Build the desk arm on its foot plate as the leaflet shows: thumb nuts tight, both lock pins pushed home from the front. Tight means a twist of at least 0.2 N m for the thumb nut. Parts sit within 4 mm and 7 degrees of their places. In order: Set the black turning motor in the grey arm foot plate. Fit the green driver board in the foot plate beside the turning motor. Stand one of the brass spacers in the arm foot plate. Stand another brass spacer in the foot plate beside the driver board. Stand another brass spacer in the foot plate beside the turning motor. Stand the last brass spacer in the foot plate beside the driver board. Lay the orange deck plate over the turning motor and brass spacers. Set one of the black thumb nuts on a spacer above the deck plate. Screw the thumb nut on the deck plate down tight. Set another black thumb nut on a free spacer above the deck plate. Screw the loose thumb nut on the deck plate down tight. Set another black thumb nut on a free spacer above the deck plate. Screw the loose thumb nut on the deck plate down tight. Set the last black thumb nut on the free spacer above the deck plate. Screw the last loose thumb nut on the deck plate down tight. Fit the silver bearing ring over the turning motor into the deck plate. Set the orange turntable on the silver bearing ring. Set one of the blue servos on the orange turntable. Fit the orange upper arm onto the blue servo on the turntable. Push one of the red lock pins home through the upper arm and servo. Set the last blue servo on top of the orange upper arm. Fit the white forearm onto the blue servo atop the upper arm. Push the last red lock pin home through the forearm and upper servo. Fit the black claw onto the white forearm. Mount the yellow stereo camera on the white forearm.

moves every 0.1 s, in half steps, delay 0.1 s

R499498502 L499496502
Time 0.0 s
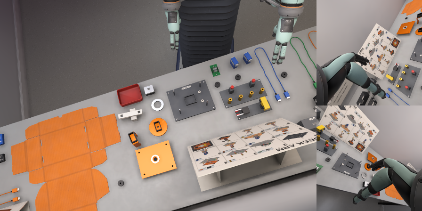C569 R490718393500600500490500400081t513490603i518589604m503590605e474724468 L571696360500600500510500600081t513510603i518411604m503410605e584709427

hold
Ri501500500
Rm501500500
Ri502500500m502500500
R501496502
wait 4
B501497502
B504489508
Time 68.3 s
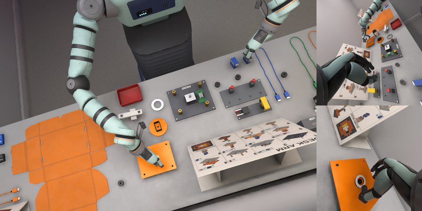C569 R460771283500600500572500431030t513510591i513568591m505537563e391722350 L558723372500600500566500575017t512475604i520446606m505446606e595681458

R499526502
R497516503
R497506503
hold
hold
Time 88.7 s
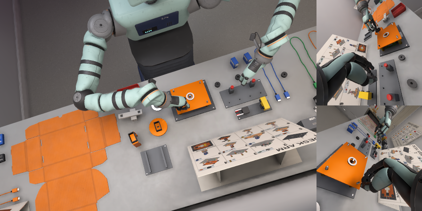C569 R488758335500600500600500500018t513522604i518551606m503553605e394731338 L557750359500600500566500575017t512475604i520446606m505446606e599710443

hold
R499492502 L499492502
R497480503e500474500 L499480502e499500496
R497466503e498452507 L497466505e499490498
R497454503e500444515 L497454505498500499500e498480499
R497446505498500501500e500440516 L497446505e497474497
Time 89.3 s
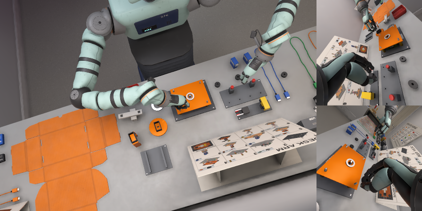C569 R488753335500600500600500500018t513522604i518551606m503553605e394725339 L557745359500600500566500575017t512475604i520446606m505446606e598708444

R497444503e502440516 L497444505e496472495
R498452501e502448516 L498452501e496472495
R498460501e502454516 L499460498e495474495
R498462501e502456516 L498460501e495472495
R498456501e502454516 L499456502e495468497
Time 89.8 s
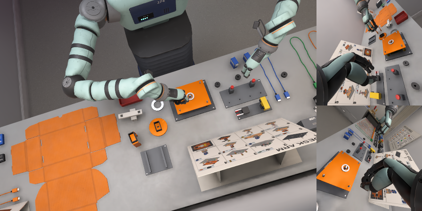C569 R488739335499600499600501500018t513522604i518551606m503553605e394709343 L557732359500600499566500575017t512475604i520446606m505446606e597699444

R499456502e504454515 L497456503e495468497
R499458502e504456513 L497456503e495468495
R498460501e504460513 L498460501e495470495
R498460501t500511497m500496498e504460513 L498460499e495470495
R498460499e504460513 L498460501500500500500e493468496
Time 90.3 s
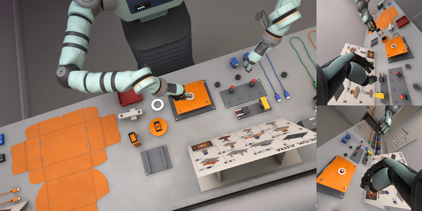C569 R488728335499600499600501500018t512522604i518551606m503553605e394696347 L557721359500600499566500575017t512475604i520446606m505446606e596689444

R496464501e504462513 L498462501e493468496
R499470502e504464513 L498468501e493470496
R498480501502500499500e505476509 L498480501502500499500e495480495
L498494501
R498500501
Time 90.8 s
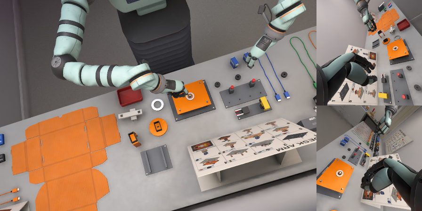C569 R488721335499600500600501500018t512521604i518551606m503553605e395685351 L557713359500600500566500575017t512475604i520446606m505446606e594680444

hold
hold
hold
R497514505 L499502519
R497540503 L499514535
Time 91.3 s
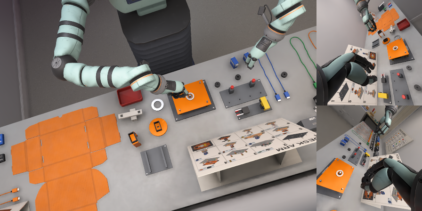C569 R488722335500600500600500500018t512521604i518551606m503553605e395686351 L557714359500600500566500575017t512475604i520446606m505446606e594681444

R499568502 L501524549
R499590504 L503530557
R497602505498498499500 L503526549
R497600505 L499516535
R497584503t502512497m501497499 L498506517
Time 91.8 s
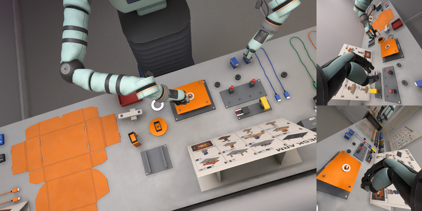C569 R488745335500600500600500501018t511521604i518551606m503553605e395699354 L558722372501600500566500575017t512475604i520446606m505446606e595678457

R498566501
R498550501 L499496502
R497534503 L499496502498500501500
R497516503
R499502502 L497496503
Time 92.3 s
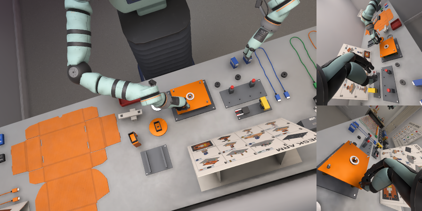C569 R488761335500600500600500501018t512521604i518551606m504553605e397709357 L558723373500600499566500575017t512475604i520446606m505446606e595677459

hold
hold
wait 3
R496494501
hold
L496496501
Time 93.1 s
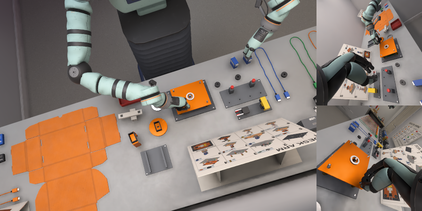C569 R488761335500600499600500501018t512521604i518551606m504553605e397709358 L558722373500600499566501575017t512475604i520446606m505446606e595677459

R499496502
Rt503512497
R499498502502500499500
R498502501
R498502501504500501500
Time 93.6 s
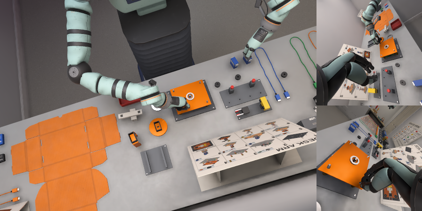C569 R488761336500600500600500501018t513521604i518551606m504553605e397709358 L558722373500600499566501575017t512475604i520446606m505446606e595677459

R496502501504500501500
R496502501502500501500
R499502502
R499502502
R496504501
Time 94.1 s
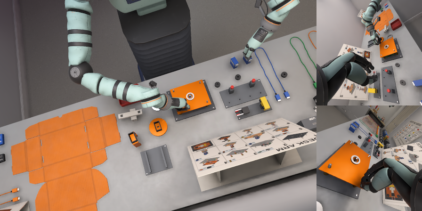C569 R488763336499600503600501501018t513521604i518551606m504553605e398710358 L558722373500600499566501575017t512475604i520446606m505446606e595677459

R496504501
R499506502t500512497
R499508502
R498508501
R498504501
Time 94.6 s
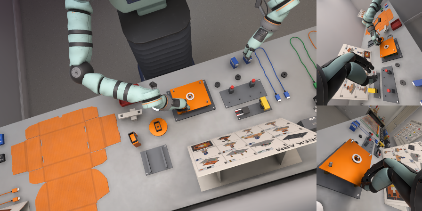C569 R488765336499600503600501501018t512521604i518551606m504553605e398711358 L558722373500600499566501575017t512475604i520446606m505446606e595677459

hold
R497498503
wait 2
Rt501506499i500496499m500499500
Rt501500500i500499500m500499500
Rt500499500i500501500m500501500
Rt500498500i500502500m500502500
Rt500498500i500502500m500503500
Rt500497500i500503500m500503500
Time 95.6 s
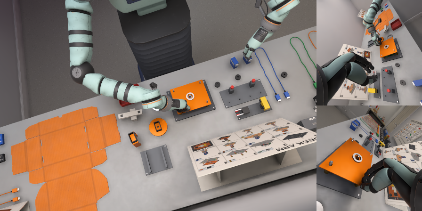C569 R488766336499600503600501501022t512519604i518553606m504555605e398712359 L558722373500600499566501575017t512475604i520446606m505446606e595677459

Rt500493500i500511499m500508500
Rt501488500i500516499m500513500
Rt501485500i500518499m500516500
Rt501488500i500514500m500514500
Rt500494500m500508500
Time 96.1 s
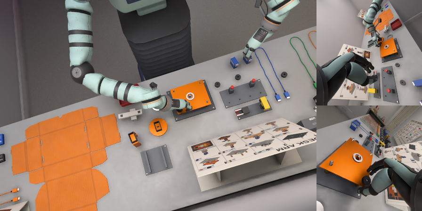C569 R488766336499600503600501501053t513506605i518571605m503571605e398712359 L558722373500600499566501575017t512475604i520446606m505446606e595677459

hold
hold
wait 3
R469500486498500499500
R442502470495500497500
R448502469
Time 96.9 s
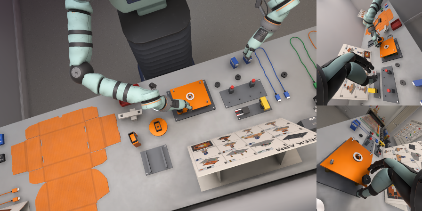C569 R486766334499600502600501501062t512502605i518577606m503576605e396712359 L558722373500600499566501575017t512475604i520446606m505446606e595677459

R462500475
R469498494i500494501
R473496514i500494501
R481496530i500496500
R490498540
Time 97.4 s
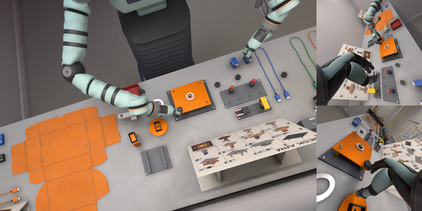C569 R475767330500600501600500501062t512502605i517577606m503576605e388711360 L558722372500600499566501575017t512475604i520446606m505446606e595677459

R498498544
R502498545i501502500
R514500542m502504500
R524500529i500502500m502507500
R530500504
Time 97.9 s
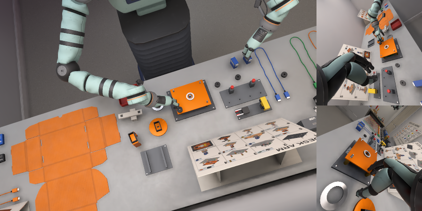C569 R475767340501600500600499500060t512502605i518575606m503573605e384712362 L557722373500600499566500575017t512475604i520446606m505446606e595677459

R526498482m501502500
R513498472m500499500
R500496463m499499500
R495496460
R494498462m498493500 L496496501
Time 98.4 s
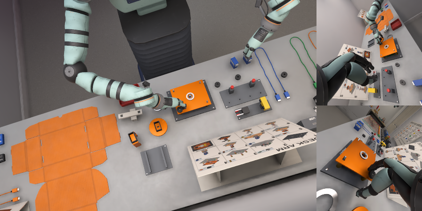C569 R481767336500600501600500502065t512502605i518577605m506582605e391712360 L558722373500600499566501575017t512475604i520446606m505446606e595677459

R485498467m498493500
R474496474i498493501m499498500
R467496493i499491501
R469496515i500492501m500501500
R481496530
